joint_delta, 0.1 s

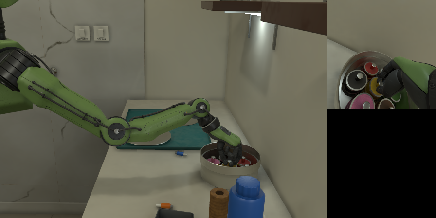R joints 44 31 59 -72 36, 642 -516 54, 3 -4 -100, 62 -78 5, 5, tips 14 35 124, 23 57 125, 6 53 125, -10 43 56. Torso joints 690. Base. Camera -164 -1216 585, 57 76 -31, 80 -59 1

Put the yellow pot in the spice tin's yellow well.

R500500501499500495t501505499i500496499m501499499r500500500 B500500500
